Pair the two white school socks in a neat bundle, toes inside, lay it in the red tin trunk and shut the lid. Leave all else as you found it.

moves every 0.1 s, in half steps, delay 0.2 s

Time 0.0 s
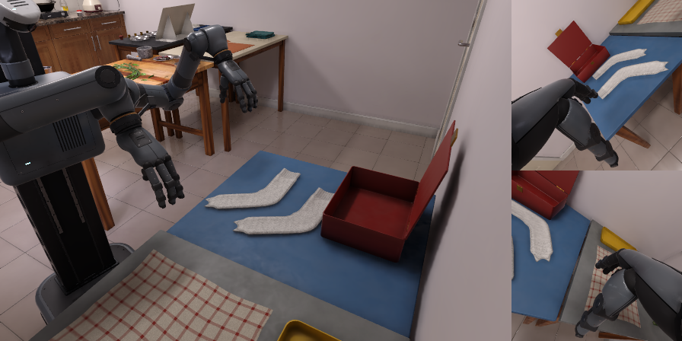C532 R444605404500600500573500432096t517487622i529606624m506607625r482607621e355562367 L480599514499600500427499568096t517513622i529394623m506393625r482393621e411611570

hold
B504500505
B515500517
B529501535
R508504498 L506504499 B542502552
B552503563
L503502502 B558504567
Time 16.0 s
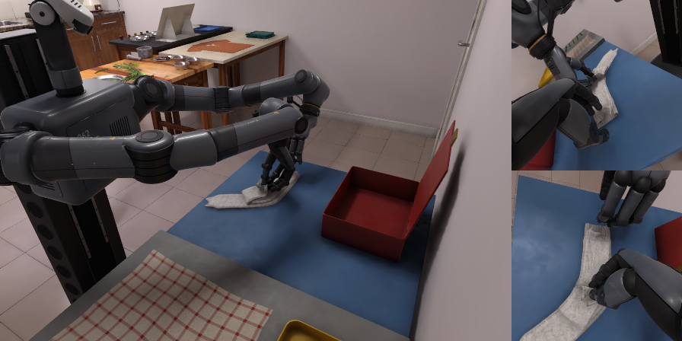C532 R507637453453586479579551534008t517536623i525560625m506560625r486561621e447581392 L528634487497600494550506586036t517479623i526427625m506427625r485427621e466605541

R523508509514500469500i500501500
R524506510514500469500
R523498512514500469500i500499500
R518482509512500472500
R510464504511502479500
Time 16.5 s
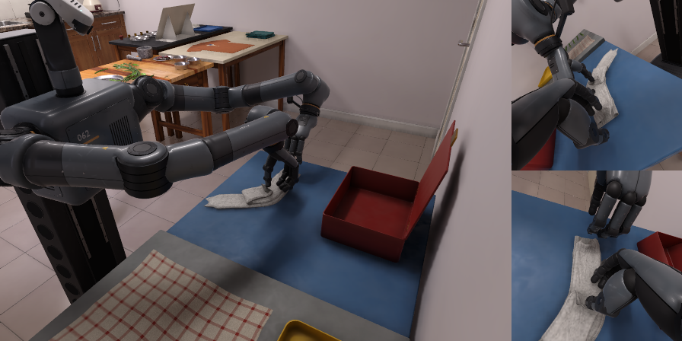C532 R514639456479597490589524539025t517526623i525567624m506567625r486567621e446583382 L528634486497600494550506586036t517479623i526427625m506427625r485427621e466605541

R492454498508504484500
R471454489505506489500e488478458
R446466481502512492500e483480447 Le501494503
R425480473501518494500
R411490466501522494500
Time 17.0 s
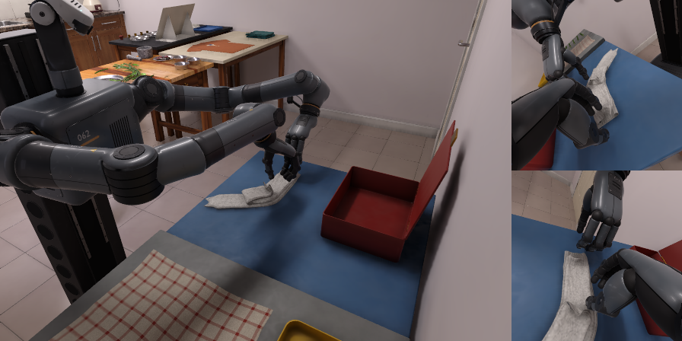C532 R512630456495600498593505537025t517526623i525567625m506567625r486567621e443578371 L528634486497600494550506586036t517479623i526427625m506427625r485427621e466605542

R403494464500522496500
R403496464499522497500
R404500465499522497500
R410508470501520498500
R420520477500516500500
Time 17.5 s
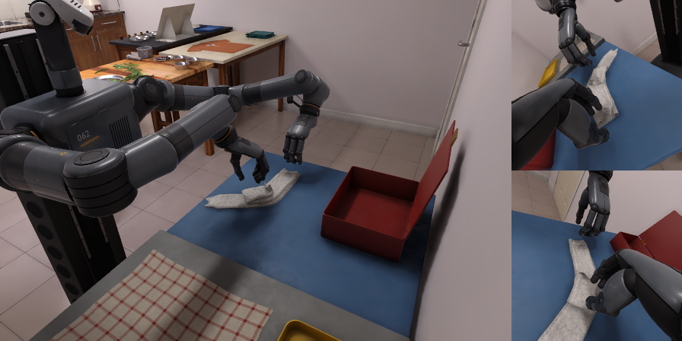C532 R488627447501600500598499518025t517526623i525567625m506567625r486567621e435571356 L528634486497600494550506586036t517479623i526427625m506427625r485427621e466604542

R435532483
R450538490
R467532496
R479520499
R490510501
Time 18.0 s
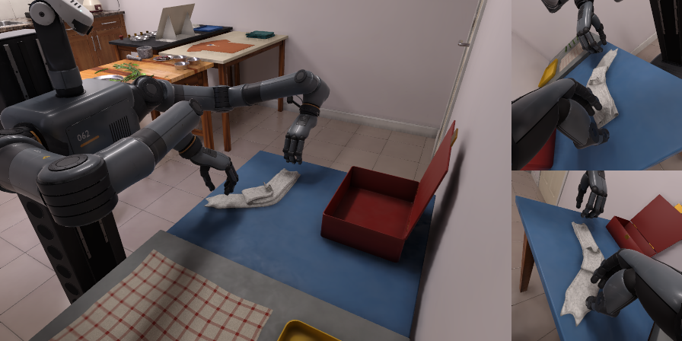C532 R470634443502600501600498509025t517526623i525567625m506567625r486567621e433572352 L528634486497600494550506586036t517479623i526427625m506427625r485427621e466604542

R496504500
hold
R500500500500502500500
hold
hold
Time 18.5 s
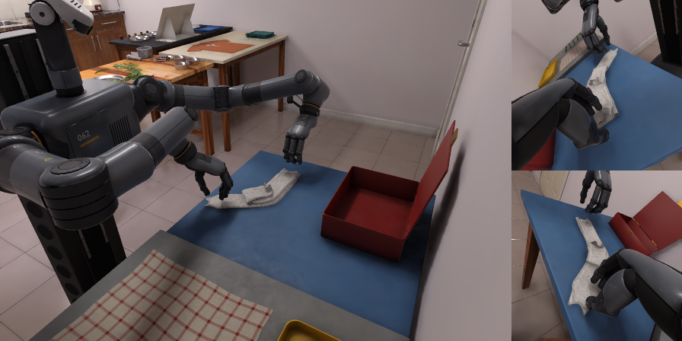C532 R468636442502600500600498509025t517526623i525567625m506567625r486567621e433573352 L528634486497600494550506586036t517479623i526427625m506427625r485427621e466604542

R500500500
R500510500
R499524502
R500532504
R500534504
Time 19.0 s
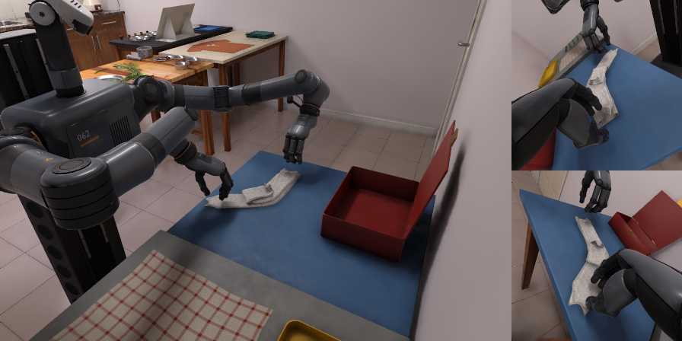C532 R468638443502600500600498508025t517526623i525567625m506567625r486567621e433574353 L528634486497600494550506586036t517479623i526427625m506427625r485427621e466604542

R500526504
R499516502
R500510500
hold
R498508499
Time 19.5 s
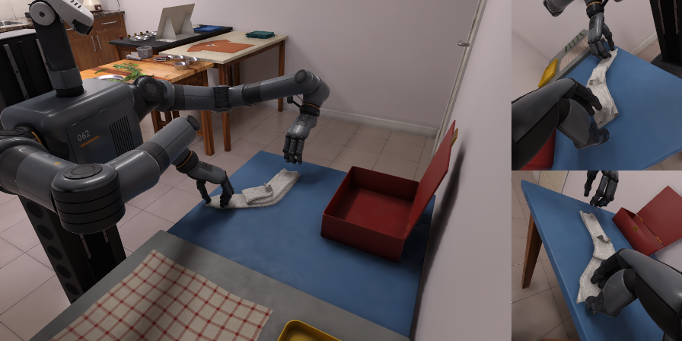C532 R468644444502600500600498508024t517526623i525566624m506567624r486567621e434576354 L528634486497600494550506586036t517479623i526427625m506427625r485427621e466604542

R498506499
Rt500501500
Ri500501500
Ri500501501
hold
hold
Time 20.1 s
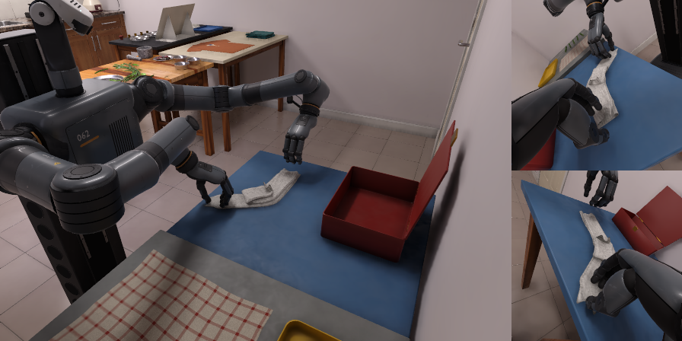C532 R468644443502600500600497508023t517527623i525566625m506567624r486567621e434576354 L528634486497600494550506586036t517479623i526427625m506427625r485427621e466604542

hold
R503506499i500499500m500499500r500498500
R504506500t500504500i499494500m500495500r500495500
R506506501r500495500
R506506499t500504500i499495500m500496500r501494500
R504506500t500504500i499494500m500495500r501494500
R504506500t500504500i499494500r501494500
R506506499t500504500i499494500m500496500r501494500
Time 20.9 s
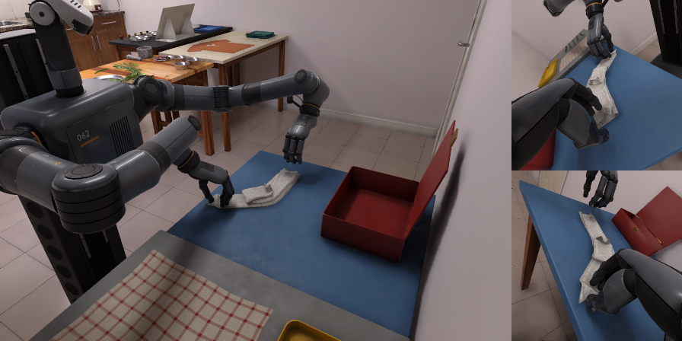C532 R470644444502600501600497508013t517531623i525560625m506562624r486561621e435576354 L528634486497600494550506586036t517479623i526427625m506427625r485427621e466604542

Rt500504500i499494499m500496500r501494500
R501508498t500504500i499494499m500496500r501494500
R501506498t500504500i499494499m500496500r501494499
Rt500505500m500496500
Rt500506500i500500499m500496501
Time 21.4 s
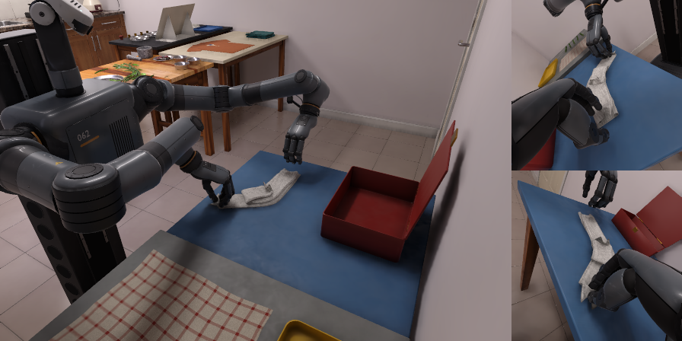C532 R471644444502600501600498508001t517536624i524552625m506555624r487551621e435576354 L528634487497600494550506586036t517479623i526427625m506427625r485427621e466604542

Rt500502499m500495500
Rm500495500
Rt501514495i499492498m500498498
R500504500t503525491i499486496m500496497
R503492499499498506500t504533486i499482493m500494496
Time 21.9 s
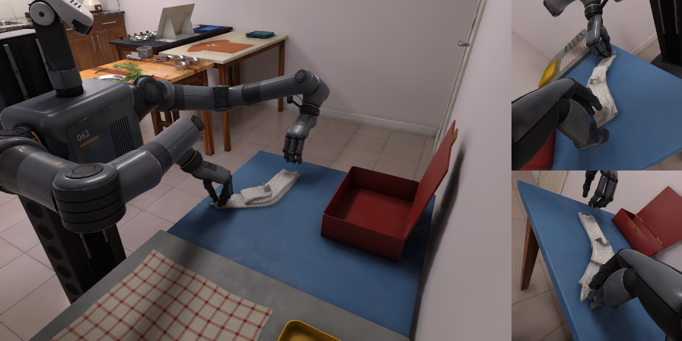C532 R471643444502600500600498509000t517536624i524552624m506549625r487548621e435576354 L528634486497600494550506586036t517479623i526427625m506427625r485427621e466604542

R511478502498494511500
R521458504498492515500
R527444505497490520500m500492496
R526448507498492518500
R520466505499494513500
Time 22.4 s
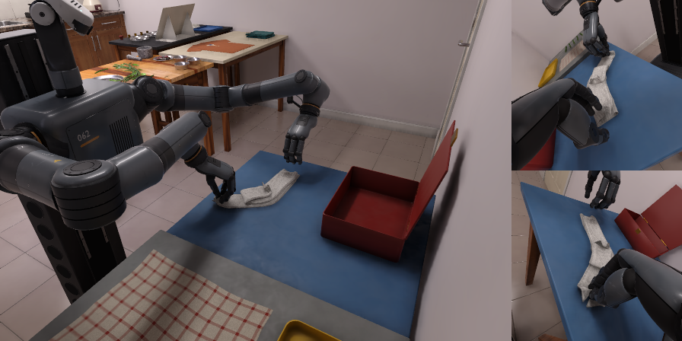C532 R475636444491600498599509514000t516540624i524551625m506551624r487548621e435573355 L528634486497600494550506586036t517479623i526427625m506427625r485427621e466604542

R511482505500496507500
R503494502
hold
hold
hold
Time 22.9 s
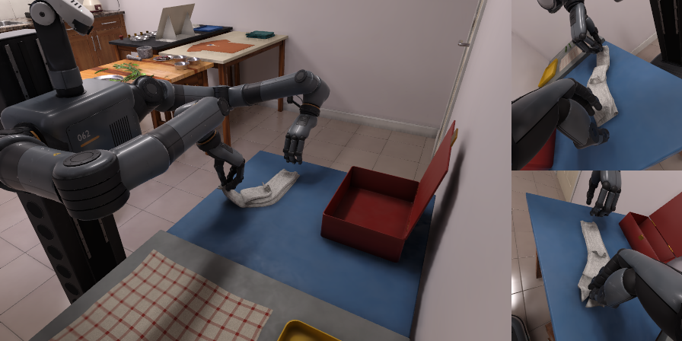C532 R477631445485599498597515517000t516540624i524551625m506551624r487548621e436572357 L528634486497600494550506586036t517479623i526427625m506427625r485427621e466604542

R506496501499498502500
R514488504499496506500
R526480507498494511500
R539476510498492515500
R548478513496490518500
R554484515494488522500
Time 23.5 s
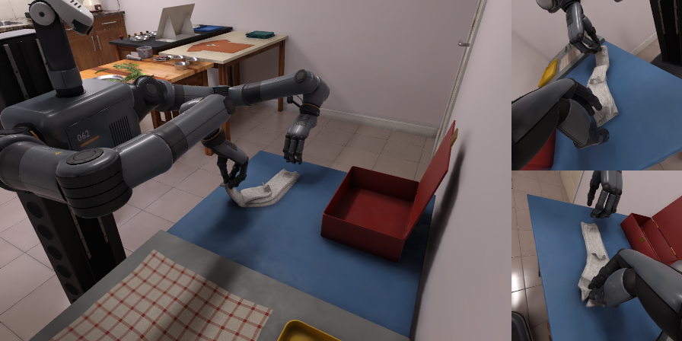C532 R483627447478597495595523521000t515540624i524551625m506552624r487548621e438572360 L528634486497600494550506586036t517479623i526427625m506427625r485427621e466604542

R559496515494488522500
R558508517494488522500
R553522514494488522500
R548534513494486522500
R540540511493488519500
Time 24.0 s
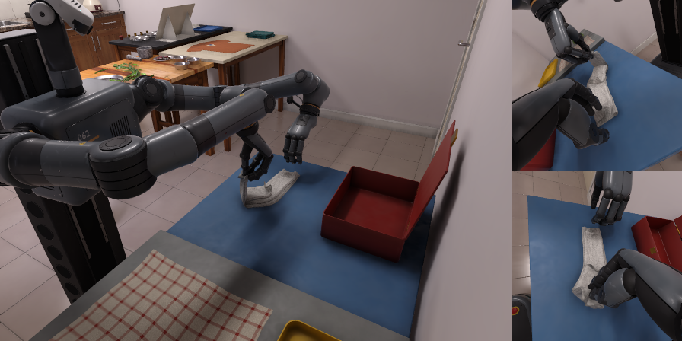C532 R495626450460591487586542528000t515540623i524551625m506552625r487548621e445574377 L528634486497600495550506586036t517479623i526427625m506427625r485427621e466604542

R532540508492490516500
R520532505494492513500
R511522502498496508500
hold
R501502498
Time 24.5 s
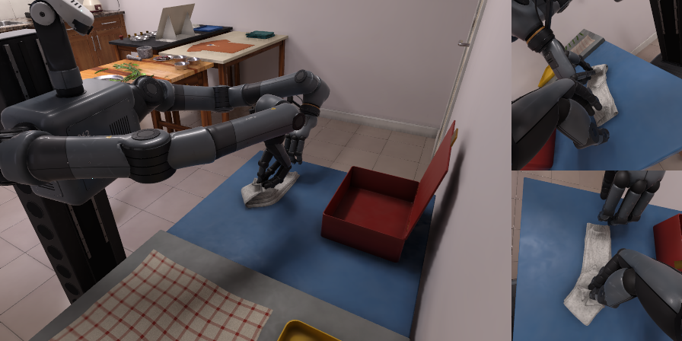C532 R504636452447582477575557533000t515540623i524551625m506552625r487548621e447580394 L528634487497600494550506586036t517479623i526427625m506427625r485427621e466604542

hold
hold
hold
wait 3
R502500501499500497500t504522490i499489495m500495497r500503501
R506502501502500492500t503505497i500502500m500504499r499508500
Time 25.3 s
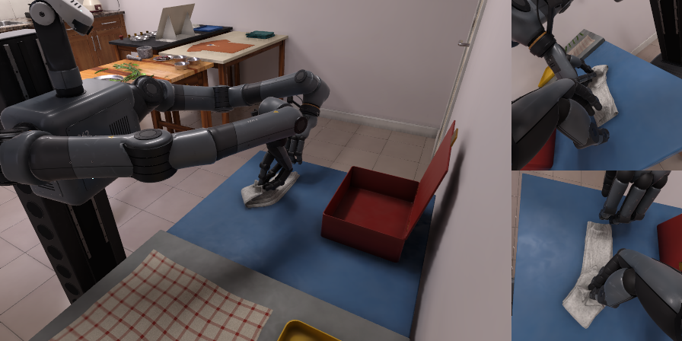C532 R504636452447582477575557533000t515541623i524551625m506552625r487548621e447580394 L528634486497600494550506586036t517479623i526427625m506427625r485427621e466604542

R510502504507500485500t502491500i501511500m500511500r499511500
R515504507509500477500t502487500i501514500m500512500r499515501
R521506508513500471500t502486501i502516500m500510500r499510500
R524508510515500467500t500493500i501506499m500504500
R526508511517500466500t500498500
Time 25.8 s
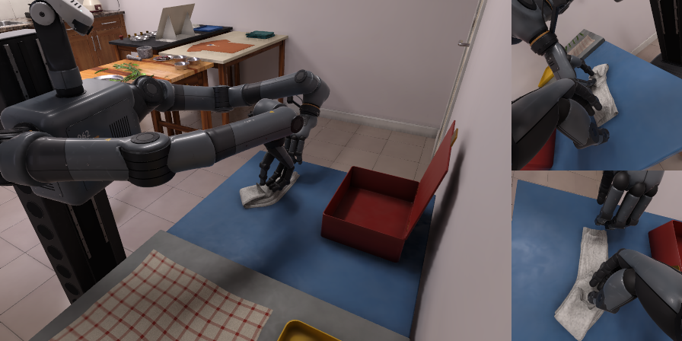C532 R508637454462591483583542536018t517530623i525565625m506564624r486564621e447580388 L528634486497600494550506586036t517479623i526427625m506427625r485427621e466604542

R524500510514500466500i500498500r500501500
R521488508513500471500
R511466505512500477500i500499500
R500448496509502482500i500499500
R485444474505508489500
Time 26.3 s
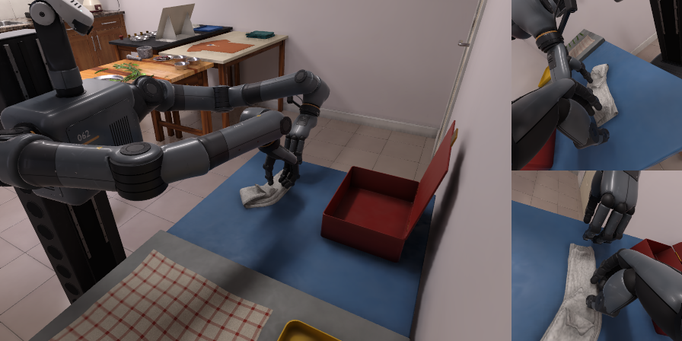C532 R514635457488599495591513540021t517528623i525566625m506565624r486565621e445579378 L528634486497600494550506586036t517479623i526427625m506427625r485427621e466604542

R468452452501514494500
R453462431501518498500 L498500496
R444470416501522503500 L494502491
R439474408500524504500 L489506484
R439474408500524504500 L488508478
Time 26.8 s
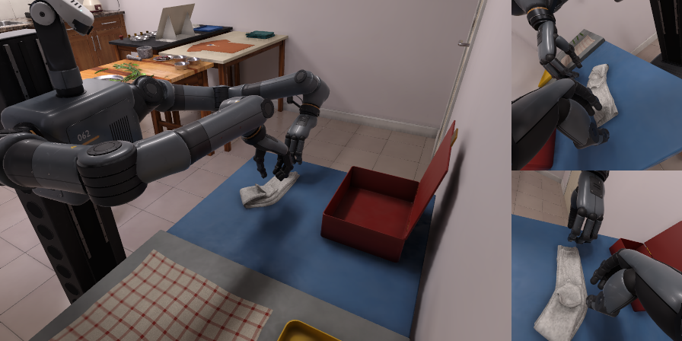C532 R505624443494600499596506528021t517528623i525565625m506565624r486565621e438571361 L528634486497600494550506586036t517479623i526427625m506427625r485427621e466604542

R439474408497524505500 L485508474
R441474409497524505500 L485508474
R441474412499522506500 L485508474
R444476419499520506500 L486508477
R460482440500516504500 L490506482
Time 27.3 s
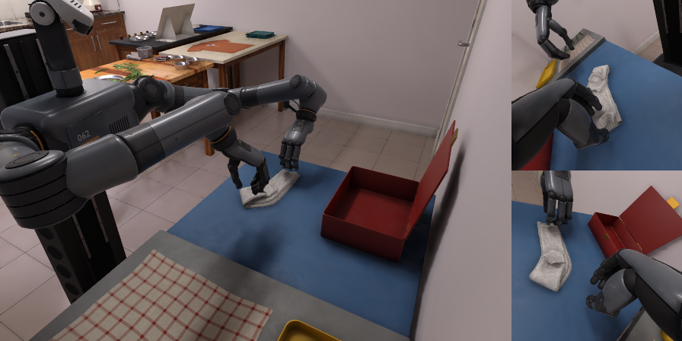C532 R488616417491600500600509505021t517528623i525565625m506565624r486565621e421565342 L524637479497600495550506586036t517479623i526427625m506427625r485427621e465606542

R475488461498510503500 L493504489
R488494481
R496498495499502502500
L500500500
R500500500
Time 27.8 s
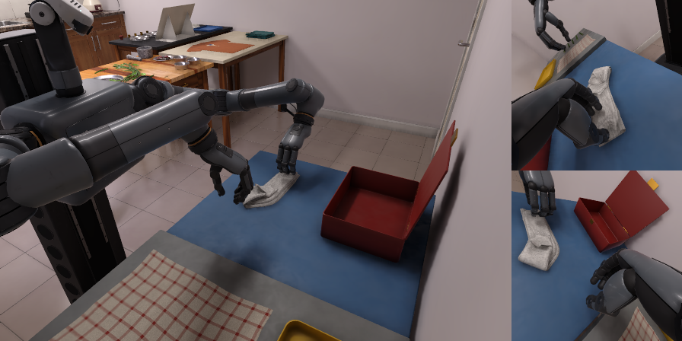C532 R483614410490599500599510498021t517528623i525565625m506565624r486565621e413563336 L523637477497600494550506586036t517479623i526427625m506427625r485427621e465607542

L500502500
L499512497
L498524496
L498530496
L498528496
L498518499
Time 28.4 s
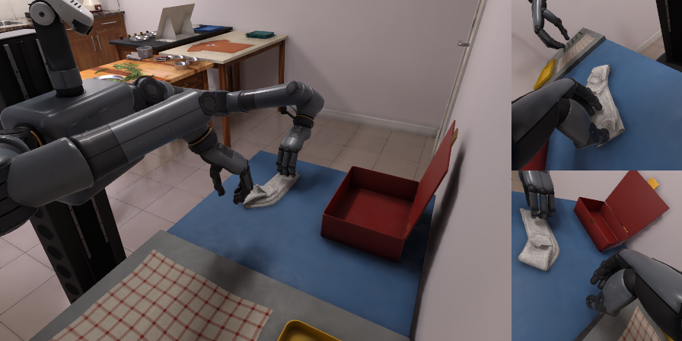C532 R483614410490599500599510498021t517528623i525565625m506565624r486565621e413563336 L522641476497600494550506586036t517479623i526427625m506427625r485427621e464609541

L498510499
L500508500
hold
hold
hold
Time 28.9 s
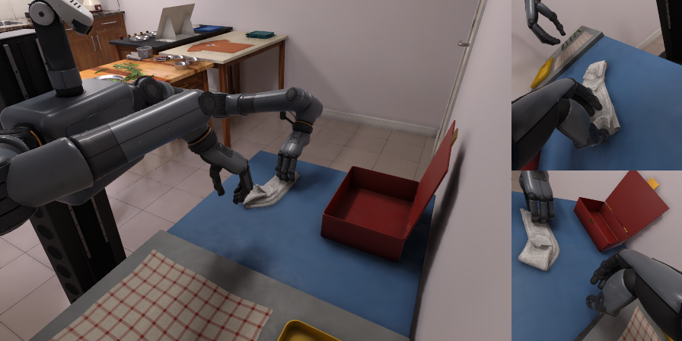C532 R483614410490599500599510498021t517528623i525565625m506565624r486565621e413563336 L522644476497600495550506586036t517479623i526427625m506427625r485427621e464610541

hold
L498506496t500496501i499506500m500506500r500505500
L497506493
L497506493t500495500i499506500m500506500r500505500
L497508493t500493500i499506500m500506500r500505500
L497508493i499506500m500506500r500505500
L495508492t500494500i499506500m500506500r500505500
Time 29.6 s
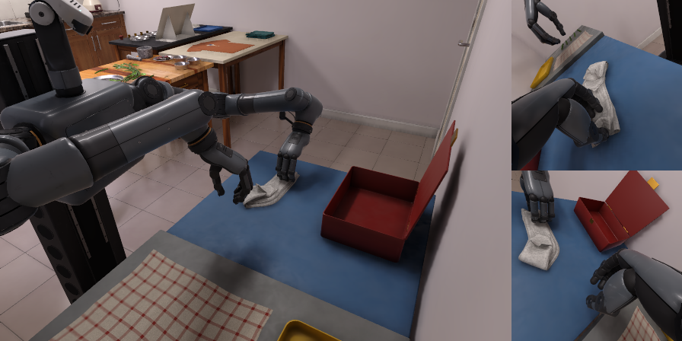C532 R483614410490599500599510498021t517528623i525565625m506565624r486565621e413563336 L522644475498600495550506586027t517477624i525433625m506433625r486432621e464610541

L495508492t500493500i499507500m500506500r500505500
L496508495t501493500i499506500m500506500r500505500
L496508495t501493499i499507499m500506499r500505500
L496508495t501493499i499507499m500506499r500505500
L497508493t500493500i499507500m500506500r500505500
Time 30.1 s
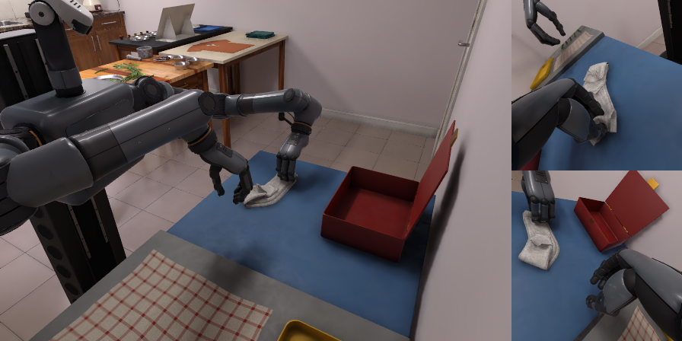C532 R483614410490599500599510498021t517528623i525565625m506565624r486565621e413563336 L521644473498600495550506586010t516469624i524442625m506443625r486440621e464611541

L497506493t500495500m500505500r500505500
Lt500499500i499506499m500505500r500505500
L498508496t501490497m500503498r501507500
Lt502479493i499511496m500505497
Lt504469488i499516493m500507496
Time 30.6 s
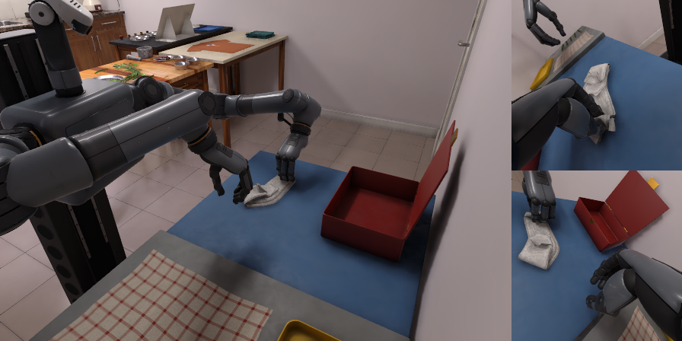C532 R483614410490599500599510498021t517528623i525565625m506565624r486565621e413563336 L520644472497600495550506586001t516467625i524449625m506449625r487449621e464611541

Lt504467486i499518492m500509496
hold
Lm500509495
Lt505468486
hold
L498506499502500501500
L495498497507504497500
L491486492511508493500
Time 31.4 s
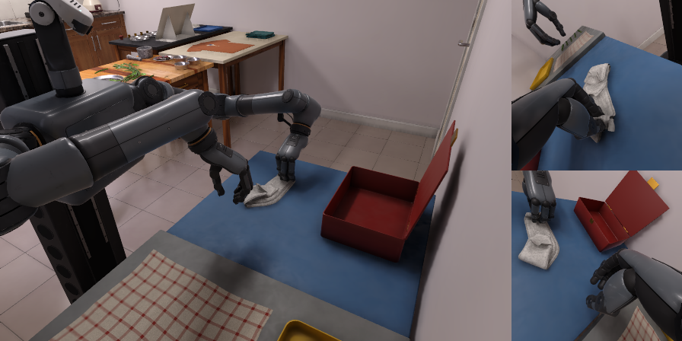C532 R483614410490599500599510498021t517528623i525565625m506565624r486565621e413563336 L520644472497600495550506587000t516465624i524449625m506449625r487452621e464611541

L485470486515514491500
L479456480519518488500
L479458480516518489500
L483470485511514493500
L491486492
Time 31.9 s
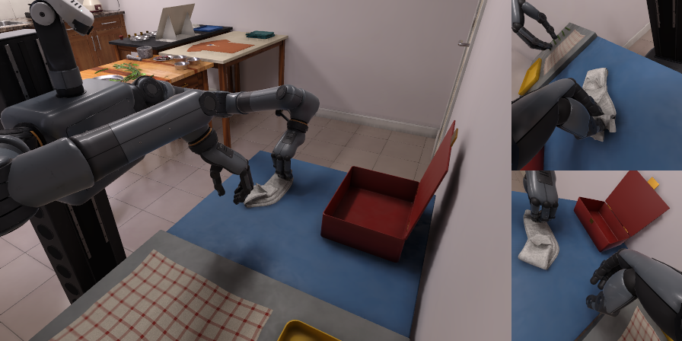C532 R483614410490599500599510498021t517528623i525565625m506565624r486565621e413563336 L517637469505600507559491580000t516464624i524449625m506449625r487452621e467607539

L497496498
hold
hold
R497500493500504500500 L494494494502504497500
R494500487500510500500 L486486489506508494500
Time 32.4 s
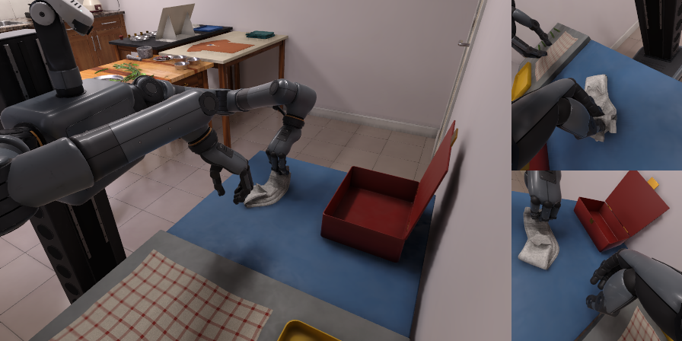C532 R483614410490599500599510498021t517528623i525565625m506565624r486565621e413563336 L515634468508599510562487577000t516464624i524449625m506449625r487452621e468606538

R490500478499520497500 L472476476510516492500e510480495
R487500471499528494500 L462470467512522488500e516464493
R484500464497532493500 L451474461514526485500e516470489
R482500461498534496500 L449484457515526483500e518468485
R482500461498534496500 L449498457514528481500e518472483
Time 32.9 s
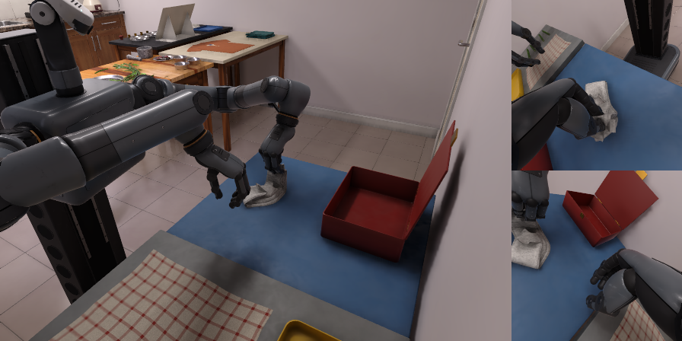C532 R481614405492600501598508481021t517528623i525565625m506565624r486565621e409561334 L509629462517597516570476567000t516464624i524449625m506449625r487452621e471600536

R484500462498534496500 L451512461514530481500e516486477
R484498462496536495500 L457526467512528481500
R483500463496536495500 L466534472510526483500
R484500464498532496500 L477528481507520485500
R486500470498528496500 L487518490504512490500
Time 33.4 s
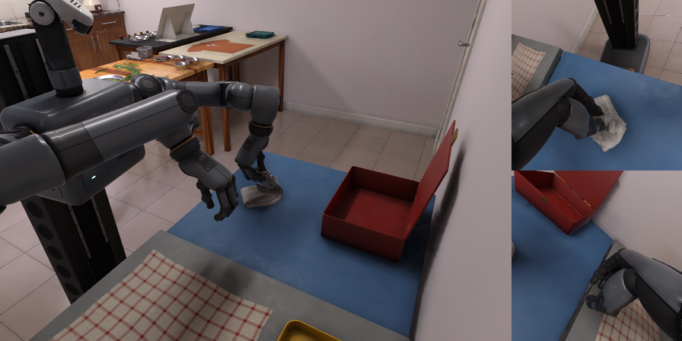C532 R476614393498600501585502448021t517528623i525565625m506565624r486565621e404559332 L497632451541589521579454540000t515463624i524449625m506449625r487452621e475598531

R489500477499522497500 L495510497
R494500487498514499500 L497504501500502500500
R497500493
hold
R500500500500500500500
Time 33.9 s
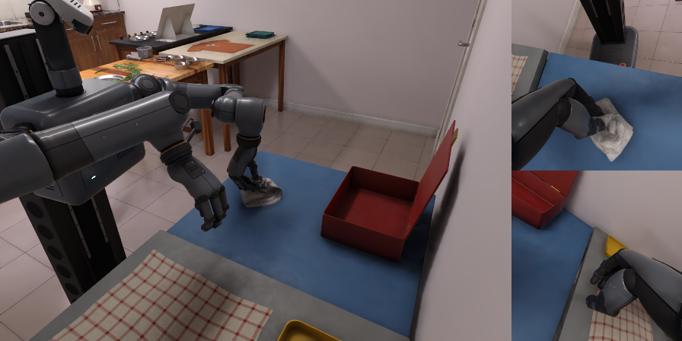C532 R474614388500600500575500434021t517528623i525565625m506565624r486565621e403558332 L495635450546587520579450535000t515463624i524449625m506449625r487452621e476599530

hold
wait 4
Lt504477491i499511495m500502498r499494502
L498498499498500503500t501507502i502483503m500477504r498474505
L495496497498500508500t502537502i504457502m500453502r496452503
L493496496495500511500t502549499i504453499m500451499r496453499
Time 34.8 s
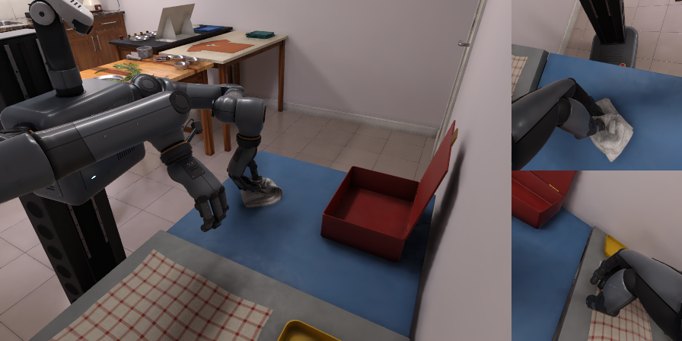C532 R474614387500600500575500434021t517528623i525565625m506565624r486565621e403558332 L495634450544588519580452535009t516464624i525440627m506436627r486436625e475599530

L493498496493500515500t501542495r497470496
L494502499491500518500t500521495i502482495m500486496
L497508501490500524500r499493497
L502512501487500529500
L502516501486500531500i500498500m500499500
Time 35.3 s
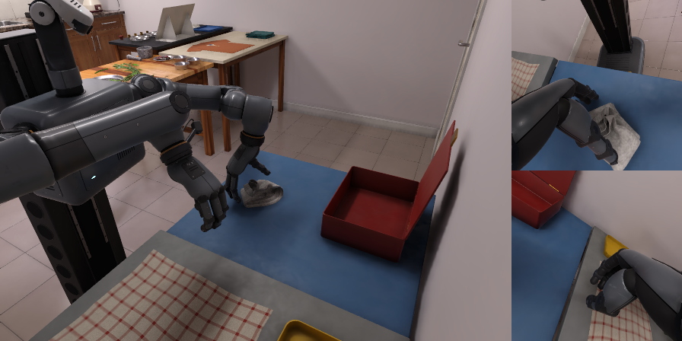C532 R473614388500600500575500434021t517528623i525565625m506565624r486565621e403558332 L493635449531594513586467538096t517512622i529396624m506394624r482396622e475600530

L497516498487500529500
L484512492490500524500
L472506488493500519500
L459502482495500511500
L452500480498500508500
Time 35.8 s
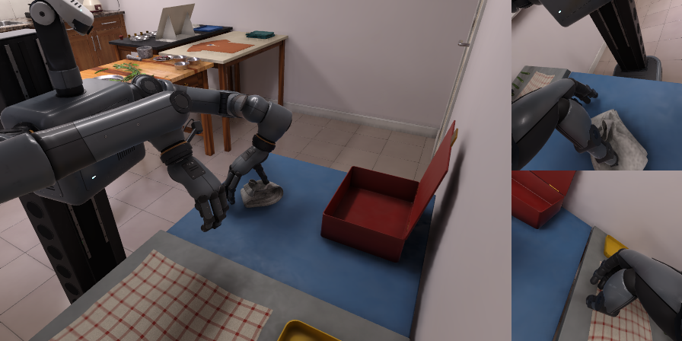C532 R474614388500600500575500434021t517528623i525565625m506565624r486565621e403558332 L489638447507600503591493540096t517513622i529394623m506393624r482393621e473605531

L447500479499500506500
L448496477497498505500
L454484479497494505500
L464468485498490503500
L479452492499482502500
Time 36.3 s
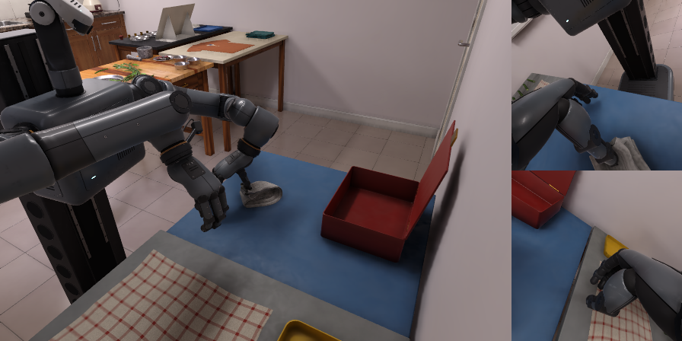C532 R474614387500600500575500434021t517528623i525565625m506565624r486565621e403558332 L476637442501600500591499542096t517513622i529394623m506393624r482393621e473608530

L492446498499474502500
L506454501499470502500
L516470505499466502500
L519484507499464502500
L523490509500464500500e483482534
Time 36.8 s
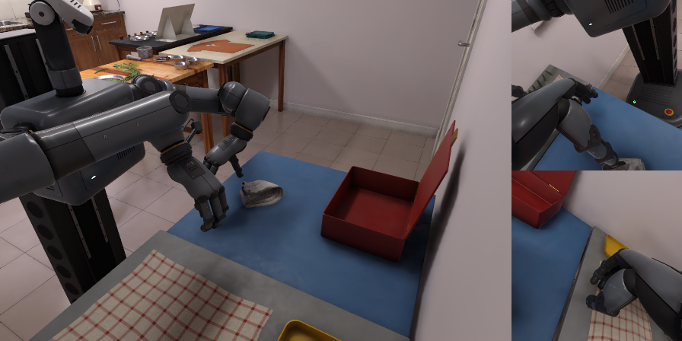C532 R474614387500600500575500434021t517528623i525565625m506565624r486565621e403558332 L475626441500600500578500562096t517513622i529394623m506393624r482393621e472603534

L525492509500464500500
L525494509498464499500
L524494507498464499500
L525494509500462500500
L523496509499462502500
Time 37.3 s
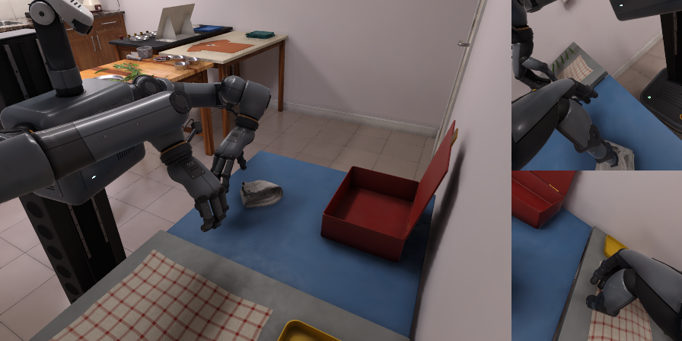C532 R474614388500600500575500434021t517528623i525565625m506565624r486565621e403558332 L482623443500600499549501587096t517513622i529394623m506393624r482393621e467599542

L521498508500464500500
L521504508500464500500
L521506508498464499500
L519508507498464499500
L519508507500464500500
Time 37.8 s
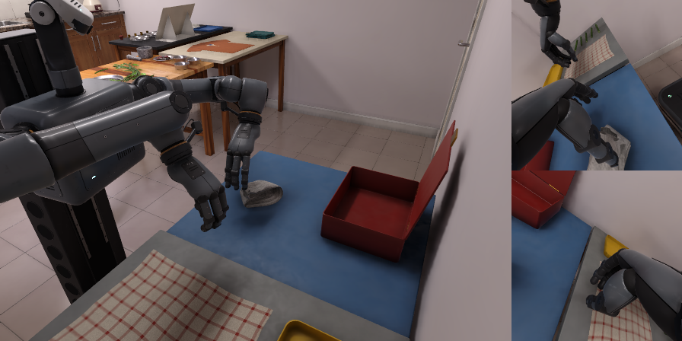C532 R474614387500600500575500434021t517528623i525565625m506565624r486565621e403558332 L487624445500600499520501598096t517513622i529394623m506393624r482393621e462596549

L519508507500462500500
L520508505500462500500
L517508506498464499500e483484516
L519508507498464499500e486484515
L517508506500464500500e490486513
